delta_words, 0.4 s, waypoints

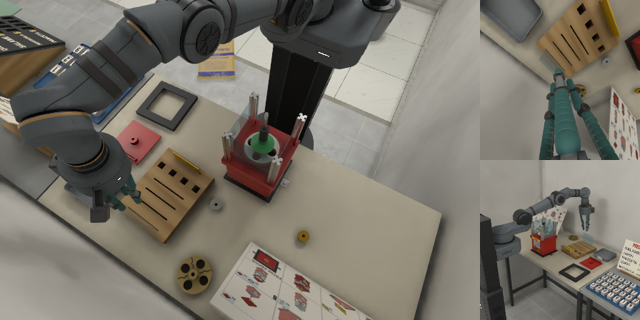R -263 573 163, -7 99 -8, 53 11 84, 28. Base. Camera 754, -1 91 41, 100 1 0

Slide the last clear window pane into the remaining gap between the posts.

R left 13 down 53 near 11 tipnear 1 cw 3
